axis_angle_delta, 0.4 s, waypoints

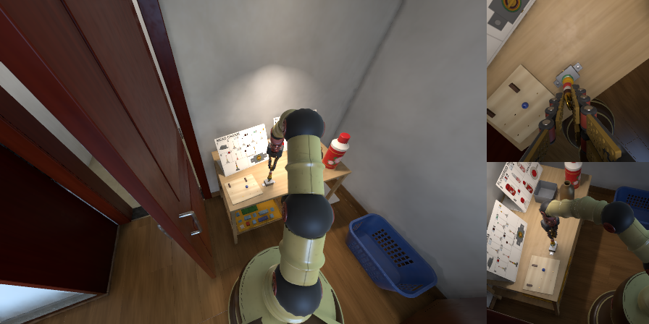R 605 -319 195, -1 0 -100, -68 -73 0, 11. Camera 51 153 1002, 61 -29 -74, -43 -90 0

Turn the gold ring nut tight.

position: 0.0 0.0 0.0; rotation: 0.00 -0.01 -1.00 23.1; gripper: 0.0
